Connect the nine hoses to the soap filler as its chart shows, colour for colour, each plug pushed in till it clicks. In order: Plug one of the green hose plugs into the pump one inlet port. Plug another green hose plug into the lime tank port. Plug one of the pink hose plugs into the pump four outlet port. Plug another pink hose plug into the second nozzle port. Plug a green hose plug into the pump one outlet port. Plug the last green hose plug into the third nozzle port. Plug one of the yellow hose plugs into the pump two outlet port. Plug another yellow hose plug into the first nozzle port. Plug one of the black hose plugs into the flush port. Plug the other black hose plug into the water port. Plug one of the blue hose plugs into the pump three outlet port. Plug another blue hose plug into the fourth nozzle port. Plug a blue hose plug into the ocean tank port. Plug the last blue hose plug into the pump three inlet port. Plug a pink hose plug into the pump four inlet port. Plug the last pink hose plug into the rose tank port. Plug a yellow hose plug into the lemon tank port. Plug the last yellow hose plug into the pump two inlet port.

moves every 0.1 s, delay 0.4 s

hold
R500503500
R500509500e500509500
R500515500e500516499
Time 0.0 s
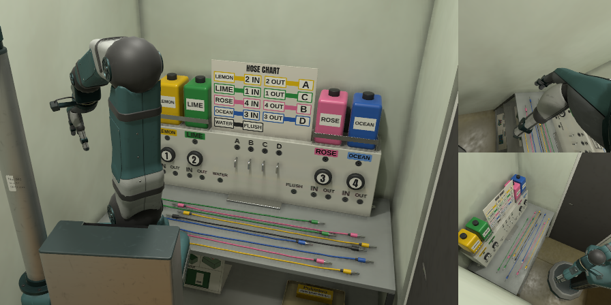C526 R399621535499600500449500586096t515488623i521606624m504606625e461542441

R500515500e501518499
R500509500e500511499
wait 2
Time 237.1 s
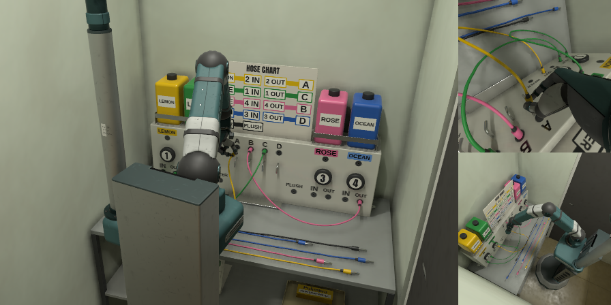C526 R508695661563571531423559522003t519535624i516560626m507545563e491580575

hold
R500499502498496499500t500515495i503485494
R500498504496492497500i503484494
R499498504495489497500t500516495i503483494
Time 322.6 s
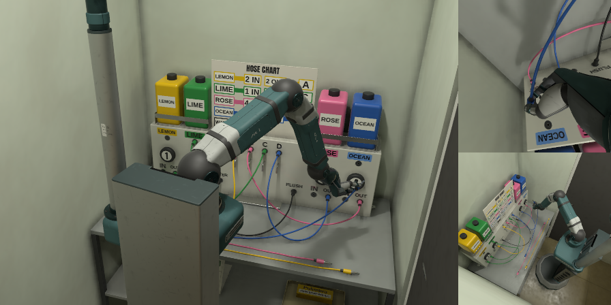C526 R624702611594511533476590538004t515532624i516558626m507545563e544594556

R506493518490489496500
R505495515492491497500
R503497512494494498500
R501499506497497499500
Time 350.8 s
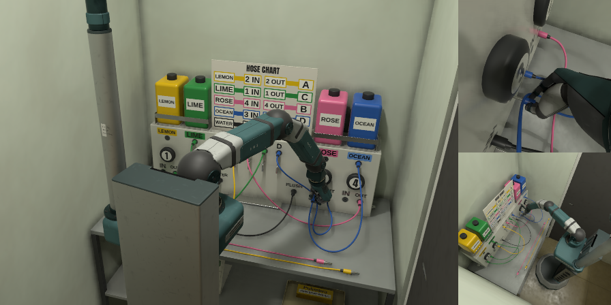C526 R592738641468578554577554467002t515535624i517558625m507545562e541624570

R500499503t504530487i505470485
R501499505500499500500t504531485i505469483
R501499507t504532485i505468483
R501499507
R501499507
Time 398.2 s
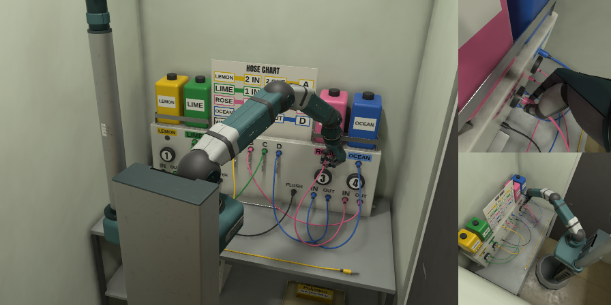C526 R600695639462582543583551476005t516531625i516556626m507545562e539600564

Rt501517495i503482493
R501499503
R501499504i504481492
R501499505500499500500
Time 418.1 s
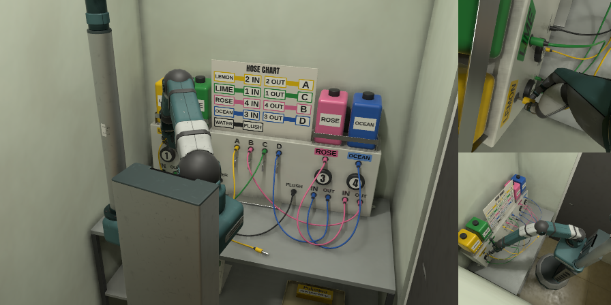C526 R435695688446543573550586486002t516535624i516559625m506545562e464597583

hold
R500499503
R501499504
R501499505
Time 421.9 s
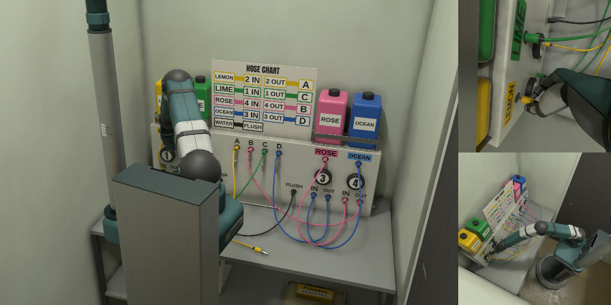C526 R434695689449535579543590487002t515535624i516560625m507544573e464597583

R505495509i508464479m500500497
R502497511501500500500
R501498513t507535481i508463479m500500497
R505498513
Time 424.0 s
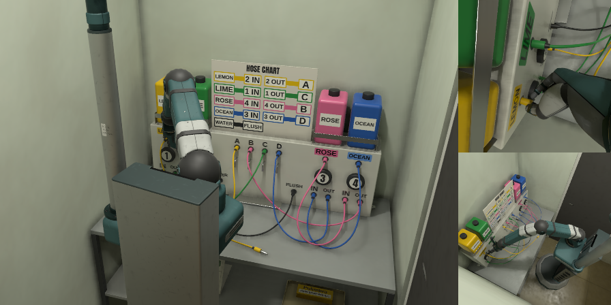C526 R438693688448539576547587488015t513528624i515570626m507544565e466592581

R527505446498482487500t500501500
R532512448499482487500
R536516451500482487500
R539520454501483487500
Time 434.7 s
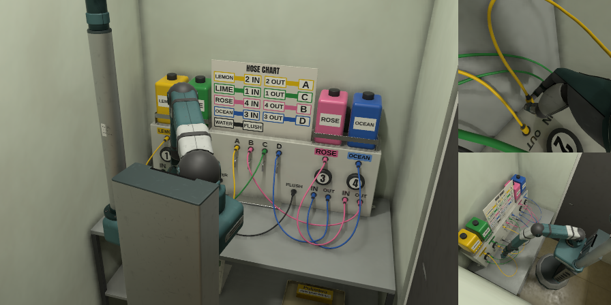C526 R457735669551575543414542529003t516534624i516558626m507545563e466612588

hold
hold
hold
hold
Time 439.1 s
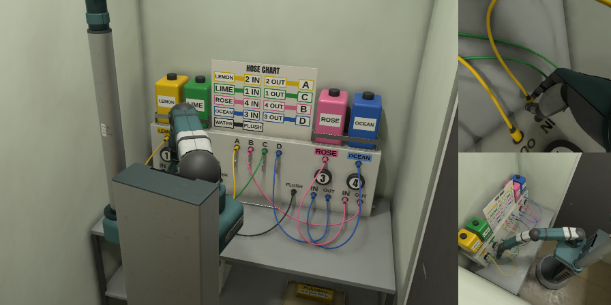C526 R456739677554577535416552516002t515535624i516559626m507545563e466627591

hold
hold
R501498500500501500500t504525490
R502498501
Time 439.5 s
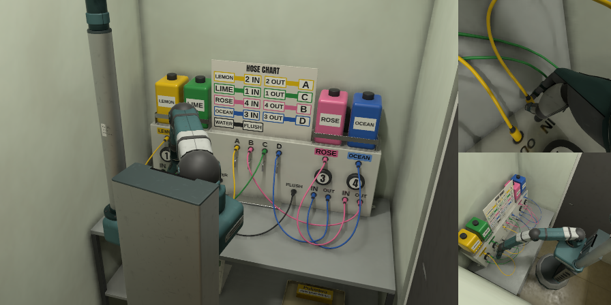C526 R456739677554577535416552516002t515534624i517559626m507545563e466627591

R502498503
R501499505
R501499506
R501500505
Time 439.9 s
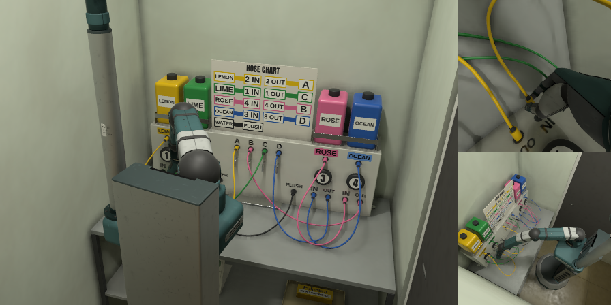C526 R456738678554577535416551516002t515534624i517558626m507545563e467627591

R501500504
R500500504
hold
hold
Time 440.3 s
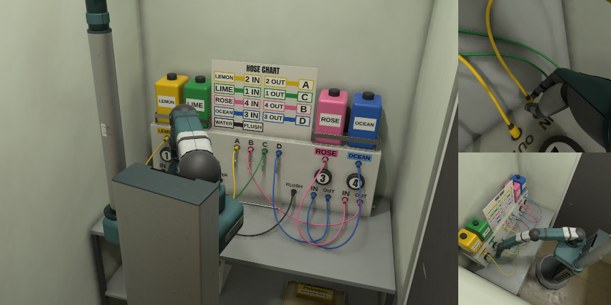C526 R457738680554577535416552516002t515534624i517558626m507545563e467629591

hold
R499499501t505531486i505469484
R498499501t505532485i506468483
R498500502i506467483
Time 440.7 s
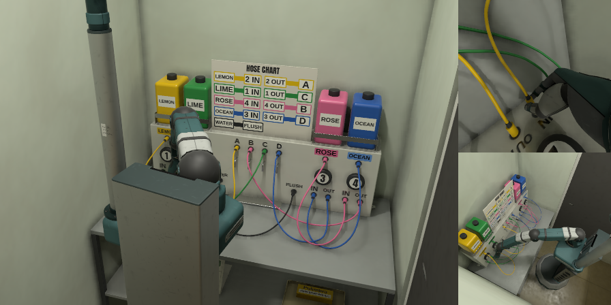C526 R457738681554577534416552516003t515534624i517558626m507545563e467630591

R500500502
R501500503
R502499504500501500500
hold
hold
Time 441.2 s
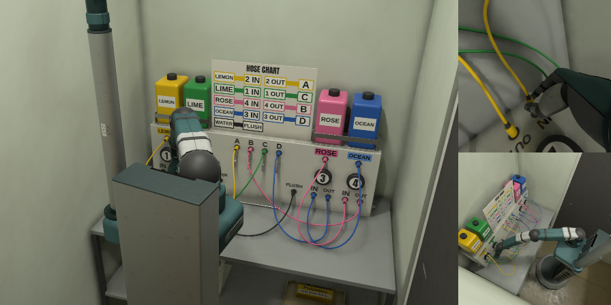C526 R456738682554577535416552516002t516534624i516558626m507545563e467631591

hold
R502499503t505538480i508463478
R502499505t505539478i508461476
R503499507t505540478i509461476
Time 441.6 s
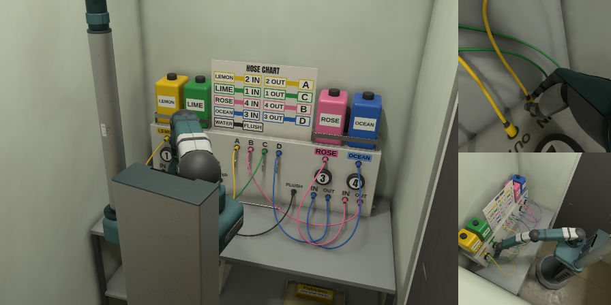C526 R457738682554577534416552517002t516534624i516558626m507545563e467633591

R503499508
R504500507501501500500
R503499507
R504498509
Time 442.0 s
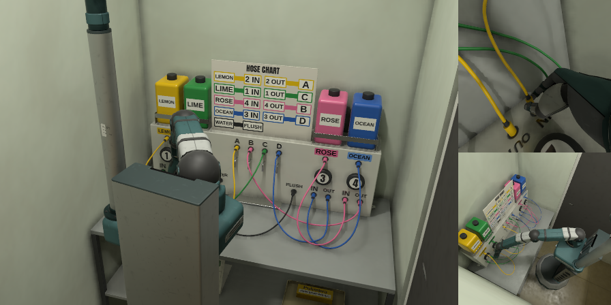C526 R457738683554577534416552517002t517535624i516558626m507545563e467634591

R505498510
R506498510501501500500
R506499510
R505500508t501538479i509460475
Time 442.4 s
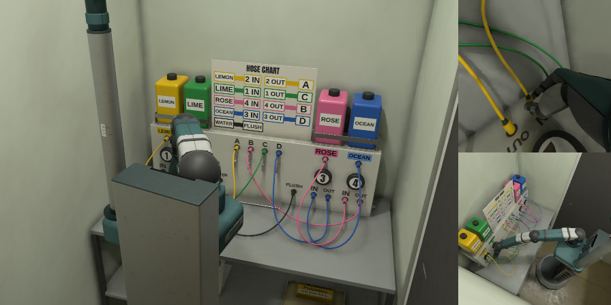C526 R457738685554577533416552517002t517535624i516558626m507545563e468638591

R504498507
R504499507
R504500507
R504500506
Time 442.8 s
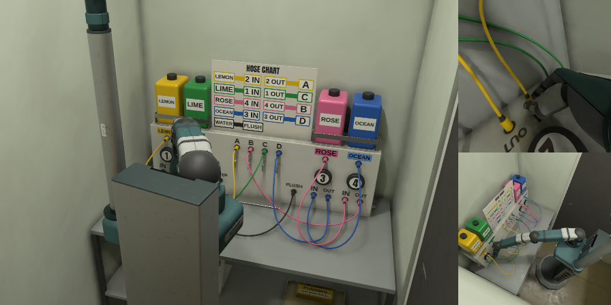C526 R458738687555577533416552518001t519535624i516558626m507545563e468642590

hold
hold
R503500502t500521492i504478491
R502500499t499500500i500500501
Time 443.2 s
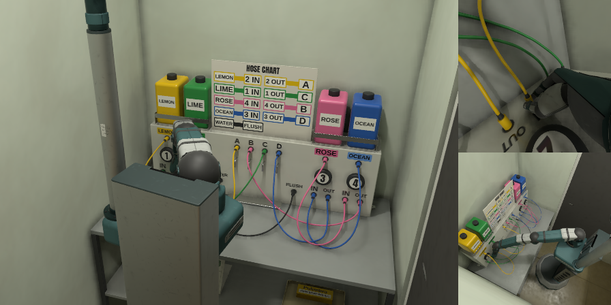C526 R458738688555577533416552518002t520535624i516558626m507545563e469646590

R501499499t500498500i500502500
R500498498t500496500i500503500
R497493493502499500500t499490500i500509499m500500502
R493485486503498500500t498478500i500522498m500501504
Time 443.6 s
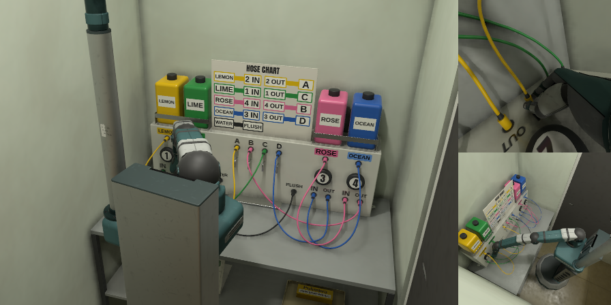C526 R458738688555577533416552518002t519535624i516559626m507545563e468642590

R490477477503499501500t497482500i500521498m500500505
R488473470502500502500t497489500i500512499m500500506
R487469464501502503500i500502500m500499505
R486466459499504503500i500498501m500499505
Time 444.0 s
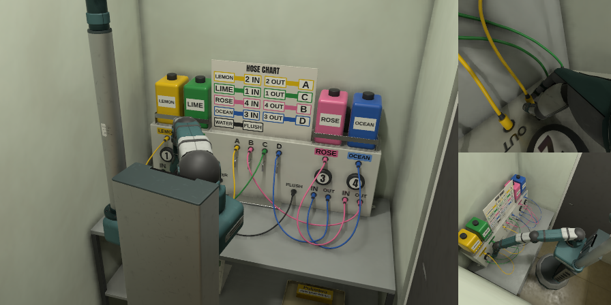C526 R458736686554576535416551518013t519528624i515566626m507545564e468631591

R485464456498505504500m500499504
R485464456497505504500
R485465457495505503500
R486467458494504502500
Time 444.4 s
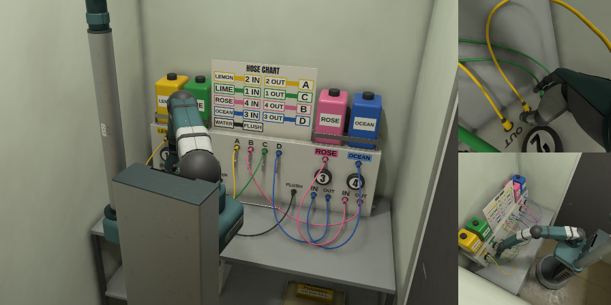C526 R453725673552577537415548521035t516513624i515582625m507544571e465606587

R488470461496501501500
R489473463499499501500
R490474468499499501500
R492476472499501501500
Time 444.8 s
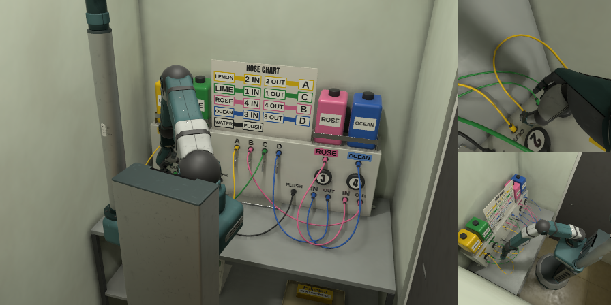C526 R447710655550581531414544524034t515513624i515581626m507544574e463587577

R493479477498501501500
R493482480
R494485484498500500500
R496489487
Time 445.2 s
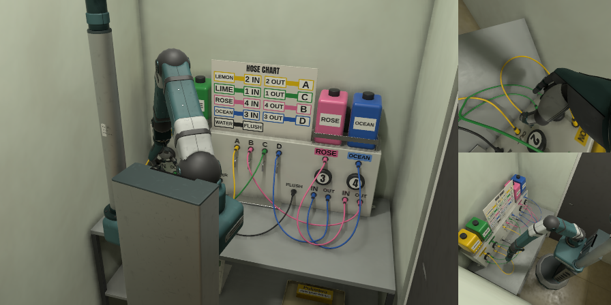C526 R443699641549582530413543523034t515513624i515581626m507544574e462574567

R498494492499500500500
hold
R499500500
hold
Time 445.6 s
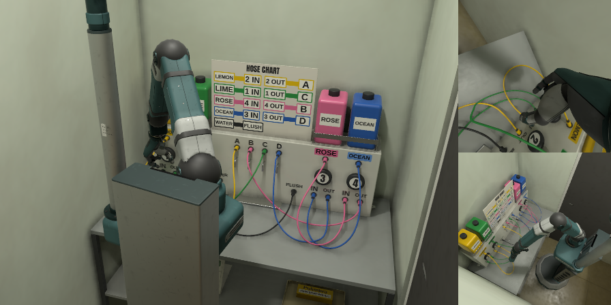C526 R440692633548583529412543523034t515513624i515581626m507544574e463568560

R500500500
hold
hold
hold
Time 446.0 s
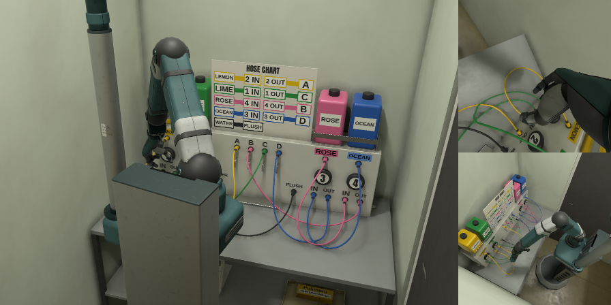C526 R440691631548583528412543522034t515513624i515581626m507544574e462567560

hold
hold
hold
hold
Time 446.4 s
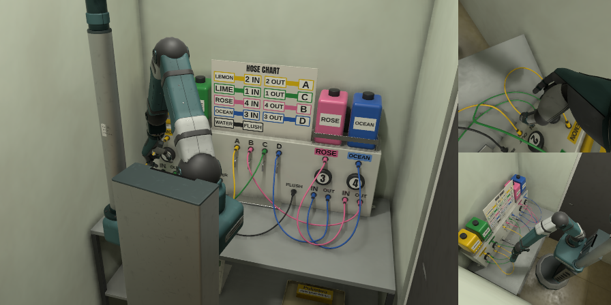C526 R440691631548583528412543522034t515513624i515581626m507544574e463567560

hold
hold
hold
hold
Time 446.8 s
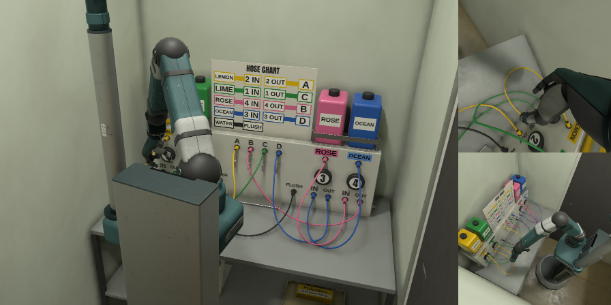C526 R440691631548583528412543522034t515513624i515581626m507544574e463567560

done
